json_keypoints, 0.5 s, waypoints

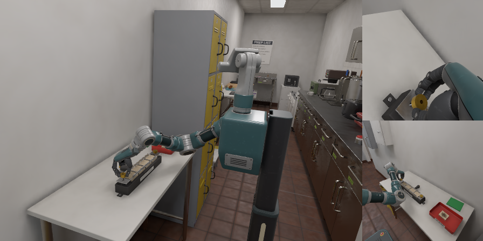R 541 107 98, 1 -6 -100, 97 25 -1, 19, tips 14 29 124, 23 63 125, 6 63 125, -10 43 56, -22 42 51. Base. Camera -16 953 665, 31 -91 -28, -94 -34 6
{"arm": {"points": [539.8, 113.6, 218.2, 521.8, 101.5, 98.5, 560.0, 111.5, 98.3], "thumb": [13.9, 28.5, 124.2], "index": [23.4, 62.6, 124.9], "middle": [5.5, 63.3, 124.6], "ring": [-10.0, 43.2, 55.7], "little": [-22.0, 42.4, 50.6]}, "base": [0.0, 0.0, 0.000]}

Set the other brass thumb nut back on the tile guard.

{"arm": {"points": [539.8, 113.6, 206.7, 529.1, 103.3, 87.0, 552.8, 109.5, 86.8], "thumb": [15.4, 48.7, 118.2], "index": [21.8, 53.4, 122.3], "middle": [5.4, 53.2, 120.4], "ring": [-10.1, 43.4, 55.6], "little": [-21.6, 42.4, 50.5]}, "base": [0.2, 0.0, 0.000]}
